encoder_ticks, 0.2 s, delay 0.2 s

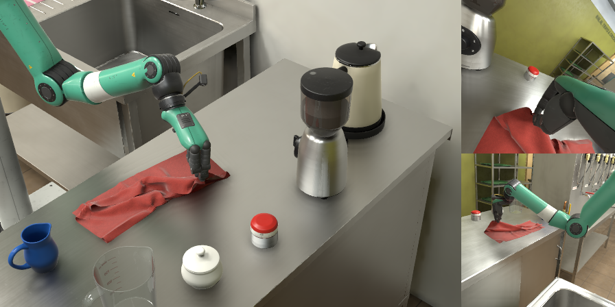R joints -15 25 92 -26 -81 34, 764 99 967, 11 -5 -99, 91 -40 12, 0, tips 22 50 151, 25 69 153, 9 56 79. Camera 1729 -768 2027, -55 56 -61, 73 68 -4
1882,2327,3098,1756,1128,2434,0,22,50,151,25,69,153,9,56,79

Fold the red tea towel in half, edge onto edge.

1876,2325,3121,1746,1116,2436,0,22,56,149,26,64,151,9,56,79
